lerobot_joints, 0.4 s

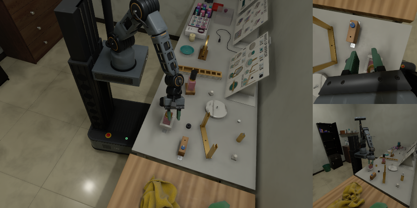R joints 36 29 119 -84 22 -62, 405 -338 921, 14 -57 -81, -97 -24 -1, 35. Torso joints 520. Base. Camera 366 -922 1777, -6 60 -80, 99 16 5
{"j1.pos": 36.0, "j2.pos": 29.4, "j3.pos": 118.8, "j4.pos": -84.0, "j5.pos": 22.5, "j6.pos": -61.9, "grip.pos": 37, "t1.pos": 520.1, "forward.pos": 0.0, "left.pos": 0.0, "turn_left.pos": 0.0}

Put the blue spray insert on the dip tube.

{"j1.pos": 39.5, "j2.pos": 43.6, "j3.pos": 95.5, "j4.pos": -64.8, "j5.pos": 24.6, "j6.pos": -83.2, "grip.pos": 44, "t1.pos": 520.0, "forward.pos": 0.1, "left.pos": 0.0, "turn_left.pos": 0.0}
